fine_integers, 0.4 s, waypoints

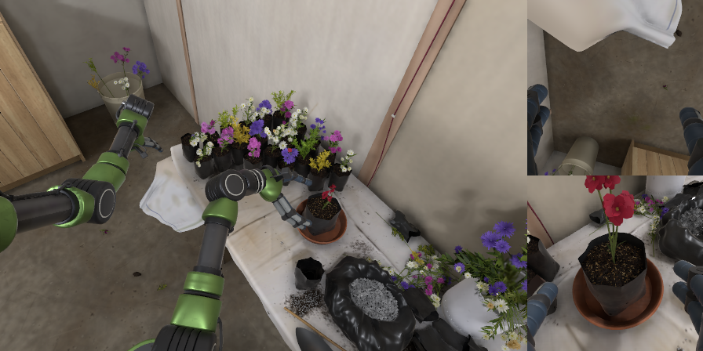R 691 118 821, 61 -61 -50, -71 -71 0, 116, tips 0 -68 145, 12 65 147, -12 66 147. L 429 671 632, 13 14 -98, -99 -8 -14, 126, tips 0 75 145, 12 -74 147, -12 -74 147. Camera 296 -172 1546, 39 46 -79, 80 -59 5
69143,11779,82148,22484,-9319,12943,11603,0,-6750,14516,1152,6541,14681,-1151,6585,14671,42913,67125,63166,-21801,19836,8,12610,0,7519,14543,1151,-7409,14653,-1152,-7409,14653

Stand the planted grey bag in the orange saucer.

66451,14572,86845,22462,-9327,12928,11625,0,-6745,14522,1151,6576,14672,-1151,6614,14664,42917,67108,63189,-21798,19835,9,12610,0,7520,14542,1151,-7410,14652,-1152,-7410,14652
